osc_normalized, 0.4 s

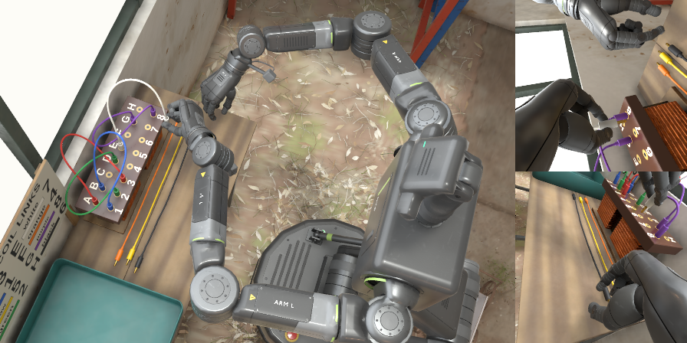R 515 -230 63, -9 23 -97, 56 82 14, 9, tips 15 30 124, 16 65 125, 6 44 74, -10 41 66, -21 39 59. L 610 -109 189, 79 3 -62, -4 100 -1, 1, tips 15 -36 124, 16 -58 125, 7 -45 63, -10 -43 56, -22 -42 51. Base. Camera 341 439 1509, 1 -35 -94, -94 -32 10

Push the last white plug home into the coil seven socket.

[0.000, 0.000, 0.000, 0.000, 0.000, 0.000, 0.81, 0.000, 0.000, 0.000, 0.000, 0.000, 0.000, 0.000, 0.000, 0.000, 0.000, 0.000, 0.000, 0.000, 0.000, 0.000, 0.235, 0.023, -0.071, 0.020, -0.097, -0.014, 0.99, 0.000, 0.000, 0.000, 0.000, 0.000, 0.000, 0.000, 0.000, 0.000, 0.000, 0.000, 0.000, 0.000, 0.000, 0.000, 0.000, 0.000, 0.000]
